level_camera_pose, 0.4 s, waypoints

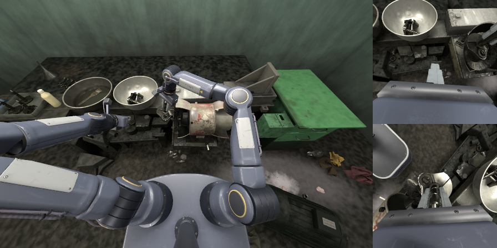R -124 563 497, -26 96 -5, -74 -16 65, 23. L -323 553 407, 12 74 66, 98 -1 -18, 0. Base. Head 0 56. Camera 849, 0 83 56, 100 0 0
R469641374474596495426484565023 L419638352512574566598499482000 B500500500 E500500

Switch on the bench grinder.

R469640374475597495425483564000
